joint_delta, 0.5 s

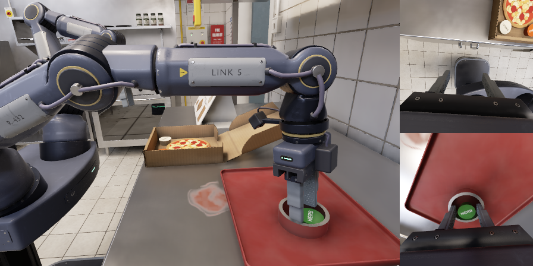R joints 4 65 -1 25 -24 84 -135, 696 -317 916, 8 -9 -99, 76 65 0, 45. L joints -25 -18 -14 129 -20 63 18, 283 220 1001, 14 -14 -98, -1 -99 14, 71. Torso joints 470. Base. Camera 511 -633 1170, 4 94 -33, 100 -5 -4

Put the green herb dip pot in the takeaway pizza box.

R503496501525501477506496 B500500500
